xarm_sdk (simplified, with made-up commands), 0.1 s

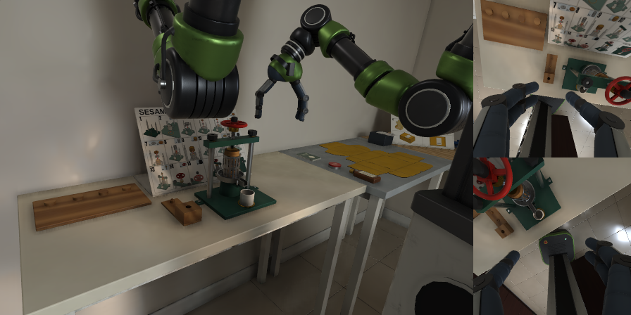R 479 -4 1129, 0 -1 -100, -8 -100 1, 102, tips 0 -60 145, 12 59 147, -12 59 147. L 551 257 1156, 0 0 -100, 45 -89 0, 42, tips 0 30 145, 12 -29 147, -12 -29 147. Base. Camera -207 314 1242, 91 -27 -31, -26 -96 8
right.set_servo_cartesian([479.3, -4.5, 1129.2, 179.7, 0.0, -4.5])
right.set_gripper_position(686)
right.move_thumb(0.0, -59.9, 145.3)
right.move_index(11.5, 58.8, 146.7)
right.move_middle(-11.5, 59.0, 147.0)
left.set_servo_cartesian([550.7, 257.3, 1155.9, 179.8, 0.0, 26.9])
left.set_gripper_position(281)
left.move_thumb(0.0, 29.8, 145.4)
left.move_index(11.5, -28.8, 146.8)
left.move_middle(-11.5, -29.3, 147.1)
base.move(0.0, 0.0, 0.0)

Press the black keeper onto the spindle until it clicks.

right.set_servo_cartesian([479.5, -4.6, 1129.2, 179.7, 0.0, -4.5])
right.set_gripper_position(687)
right.move_thumb(0.0, -60.2, 145.3)
right.move_index(11.5, 59.2, 146.7)
right.move_middle(-11.5, 58.5, 146.9)
left.set_servo_cartesian([549.3, 262.0, 1149.3, 180.1, 0.0, 27.2])
left.set_gripper_position(283)
left.move_thumb(0.0, 29.1, 145.4)
left.move_index(11.5, -28.3, 147.0)
left.move_middle(-11.5, -28.7, 147.2)
